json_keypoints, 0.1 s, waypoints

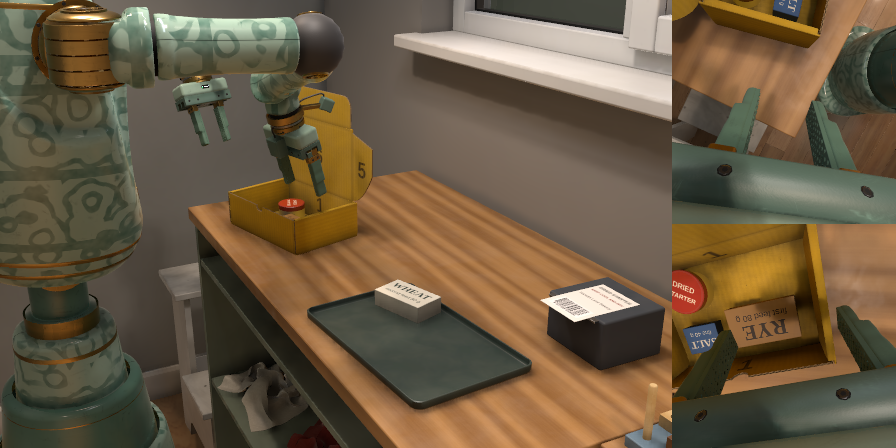R 473 -12 122, 26 6 -96, 18 -98 -1, 89. L 401 265 161, 8 -42 -91, -98 -19 0, 43. Base. Camera -186 -1369 605, 44 83 -35, 88 -48 -3
{"right": {"points": [442.1, -18.5, 237.5, 463.2, 42.0, 122.4, 482.8, -65.3, 121.2]}, "left": {"points": [391.0, 315.4, 269.3, 369.9, 259.3, 160.7, 431.5, 271.2, 160.6]}, "base": [0.0, 0.0, 0.000]}

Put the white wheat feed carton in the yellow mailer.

{"right": {"points": [411.6, -161.4, 242.3, 431.5, -91.3, 126.9, 453.3, -219.5, 126.1]}, "left": {"points": [390.4, 314.2, 270.0, 369.9, 258.0, 161.4, 431.3, 270.8, 161.3]}, "base": [0.1, -0.2, 0.000]}
